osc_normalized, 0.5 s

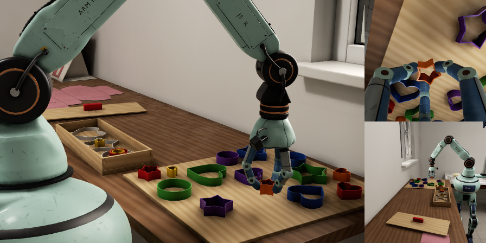R -195 -471 908, 0 1 -100, 100 -6 0, 29, tips 0 -21 146, 21 13 147, -18 9 146. Base. Camera -955 249 1325, 81 -53 -26, -54 -84 0

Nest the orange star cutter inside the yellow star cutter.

[0.740, 0.172, 0.123, -0.003, 0.005, 0.190, 0.82, 0.000, 0.007, -0.002, 0.000, 0.000, 0.000, 0.007, 0.001, -0.003, 0.000, 0.000, 0.000]
